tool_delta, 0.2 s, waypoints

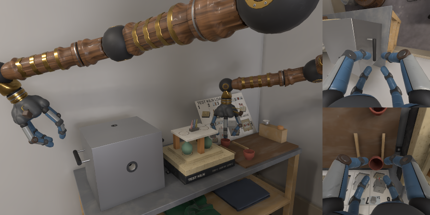R 354 497 1216, 0 100 0, -96 0 29, 70, tips 0 -45 179, 44 0 179, 0 45 179, -44 0 178. L -423 301 781, 40 89 22, -20 32 -93, 47, tips 0 34 179, 34 0 178, 0 -34 178, -34 0 178. Base. Camera 600, -1 26 97, 100 5 0

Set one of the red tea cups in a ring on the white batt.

R499500524500500500499t500500500i500500500m500500500r500500500 L500500500500500500501i500500500m500500500r500500500 B500500500
